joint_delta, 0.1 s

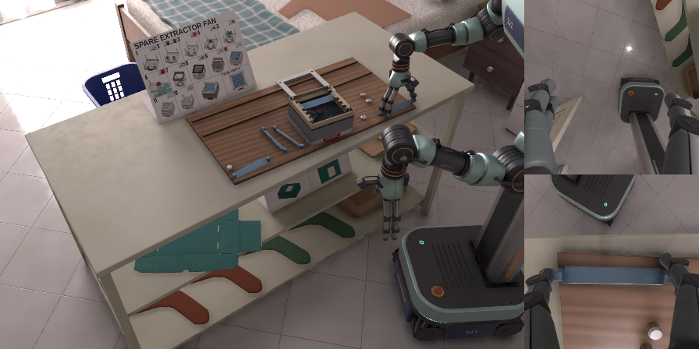R joints -19 26 105 34 -88 -27, 295 -314 29, -9 17 -98, 84 54 2, 126, tips 0 -78 143, 12 66 148, -12 80 143. L joints 21 14 93 14 -115 91, 512 318 193, 0 0 -100, 0 -100 0, 126, tips 0 75 145, 12 -74 147, -12 -74 147. Torso joints 853. Base. Camera 846 1162 1214, -2 -70 -71, -100 5 -2

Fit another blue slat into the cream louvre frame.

R500500499500499500490t500509504i500495500m500487506 B500500500
